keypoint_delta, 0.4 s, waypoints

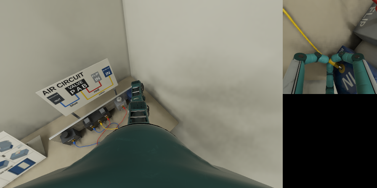R -38 850 458, -20 95 24, -60 -31 74, 10, tips 0 -12 134, 11 7 137, -12 7 138. Base. Camera 1672, 0 85 53, 100 0 0

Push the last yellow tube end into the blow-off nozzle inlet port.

R504490495482490525495492510t500500499i490494494m511494493 B500500500
